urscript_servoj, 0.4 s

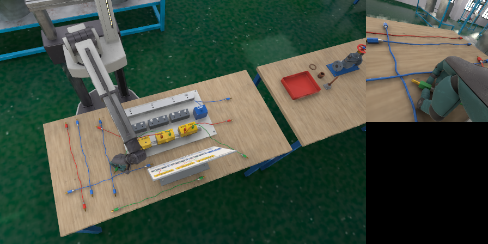R joints -9 71 250 145 96 -25, 704 -27 796, 21 -26 -94, -71 -70 3, 0, tips 18 34 103, 19 60 104, 7 35 84, -8 30 76, -18 32 68. Torso joints 708. Base. Camera 1155 91 2276, -38 23 -90, 35 93 9
servoj([-0.1621, 1.2470, 0.250, 2.5238, 1.6802, -0.4346])
rq_move(255)
set_thumb([0.018, 0.034, 0.103])
set_index([0.019, 0.060, 0.104])
set_middle([0.007, 0.035, 0.084])
set_ring([-0.008, 0.030, 0.076])
set_little([-0.018, 0.032, 0.068])
set_torso([0.708])
set_base([0.000, 0.000, 0.0000])

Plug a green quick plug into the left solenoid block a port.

servoj([-0.1635, 1.2621, 0.246, 2.5224, 1.6935, -0.4428])
set_thumb([0.018, 0.037, 0.102])
set_index([0.019, 0.056, 0.102])
set_middle([0.006, 0.033, 0.078])
set_ring([-0.008, 0.029, 0.071])
set_little([-0.016, 0.030, 0.062])
